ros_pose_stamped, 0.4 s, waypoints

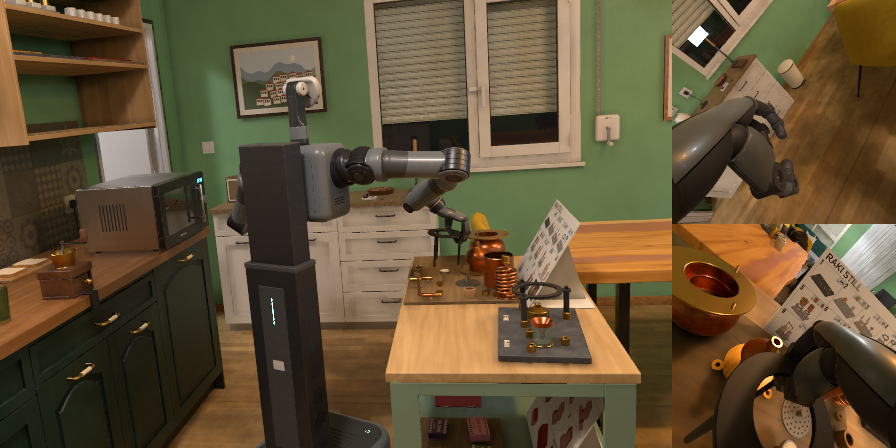R 461 -373 922, 2 -6 -100, 40 -92 6, 0, tips 16 41 121, 24 50 123, 6 55 123, -13 49 121. L 521 351 1056, 0 0 -100, -100 9 0, 17, tips 17 -23 108, 26 -69 109, 6 -44 75, -13 -40 67. Base. Camera -1621 -1286 1464, 80 56 -20, 56 -83 -8
right_pose: {position: {x: 0.4609, y: -0.3727, z: 0.9217}, orientation: {x: 0.979, y: 0.203, z: 0.005, w: 0.031}}
right_gripper: {position: 0.0000}
right_thumb: {thumb_x: 0.0163, thumb_y: 0.0405, thumb_z: 0.1206}
right_index: {index_x: 0.0238, index_y: 0.0501, index_z: 0.1232}
right_middle: {middle_x: 0.0056, middle_y: 0.0549, middle_z: 0.1233}
right_ring: {ring_x: -0.0127, ring_y: 0.0491, ring_z: 0.1212}
left_pose: {position: {x: 0.5215, y: 0.3505, z: 1.0557}, orientation: {x: 0.676, y: -0.737, z: -0.002, w: 0.000}}
left_gripper: {position: 0.0168}
left_thumb: {thumb_x: 0.0173, thumb_y: -0.0233, thumb_z: 0.1081}
left_index: {index_x: 0.0260, index_y: -0.0692, index_z: 0.1087}
left_middle: {middle_x: 0.0056, middle_y: -0.0440, middle_z: 0.0747}
left_ring: {ring_x: -0.0131, ring_y: -0.0404, ring_z: 0.0665}
base: {forward: 0.0000, left: 0.0000, turn_left: 0.000}

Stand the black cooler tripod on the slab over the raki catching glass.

right_pose: {position: {x: 0.4591, y: -0.3738, z: 0.9427}, orientation: {x: 0.987, y: 0.156, z: 0.001, w: 0.025}}
right_thumb: {thumb_x: 0.0222, thumb_y: 0.0701, thumb_z: 0.1057}
right_index: {index_x: 0.0218, index_y: 0.0300, index_z: 0.1129}
right_middle: {middle_x: 0.0056, middle_y: 0.0421, middle_z: 0.1163}
right_ring: {ring_x: -0.0124, ring_y: 0.0491, ring_z: 0.1212}
left_pose: {position: {x: 0.5213, y: 0.3508, z: 1.0556}, orientation: {x: 0.675, y: -0.738, z: -0.001, w: 0.000}}
left_gripper: {position: 0.0163}
left_thumb: {thumb_x: 0.0174, thumb_y: -0.0226, thumb_z: 0.1081}
left_index: {index_x: 0.0260, index_y: -0.0687, index_z: 0.1086}
left_middle: {middle_x: 0.0056, middle_y: -0.0439, middle_z: 0.0739}
left_ring: {ring_x: -0.0133, ring_y: -0.0402, ring_z: 0.0660}
